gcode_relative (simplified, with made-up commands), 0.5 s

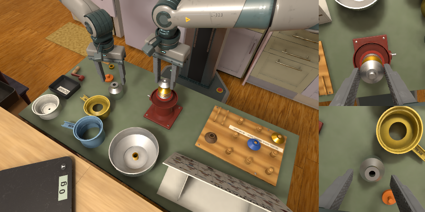R 562 -172 92, 0 0 -100, 35 -94 0, 76. L 540 60 189, 0 0 -100, 1 -100 0, 50. Base. Camera 970 275 716, -51 -28 -82, -50 87 2

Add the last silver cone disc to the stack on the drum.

T2 G91 G1 X-0.1 Y0.2 Z-18.6 A0.0 B0.0 C0.0 S43.6
